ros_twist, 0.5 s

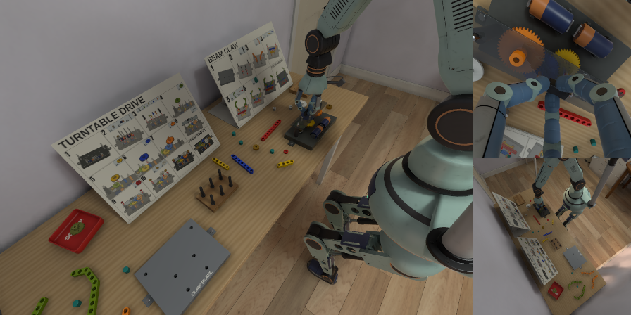R 344 -115 813, -2 0 -100, 2 100 0, 9, tips 0 -12 145, 11 7 146, -12 7 146. Base. Camera 108 572 1355, 44 -48 -76, -79 -62 -6

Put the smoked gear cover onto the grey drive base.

twist: {linear: {x: 0.000, y: 0.000, z: -0.001}, angular: {x: 0.00, y: 0.00, z: -0.02}}
gripper: {position: 0.019}
thumb: {thumb_x: 0.000, thumb_y: -0.022, thumb_z: 0.007}
index: {index_x: 0.036, index_y: 0.014, index_z: 0.017}
middle: {middle_x: -0.036, middle_y: 0.014, middle_z: 0.016}
cmd_vel: {linear: {x: 0.000, y: 0.000}, angular: {z: 0.000}}
